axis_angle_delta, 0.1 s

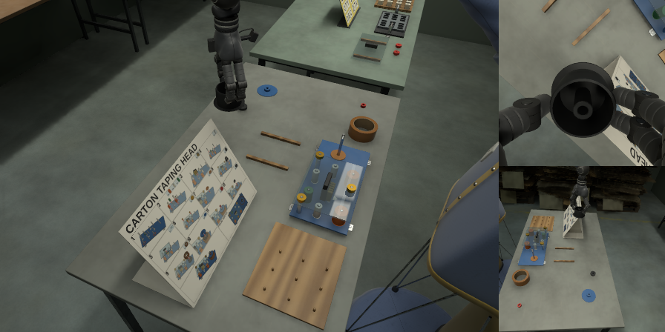R 813 82 337, 1 0 -100, -82 57 -1, 65, tips 0 -44 174, 15 43 175, -15 43 175. Base. Camera 285 739 903, 39 -57 -73, -82 -57 0

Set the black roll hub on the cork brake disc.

position: -5.8 -2.9 0.0; rotation: -0.02 0.93 0.37 1.3; gripper: 5.0; thumb: 0.0 1.8 -0.4; index: 0.0 -1.4 -0.2; middle: 0.0 -1.5 -0.3
base: 0.0 0.0 0.0
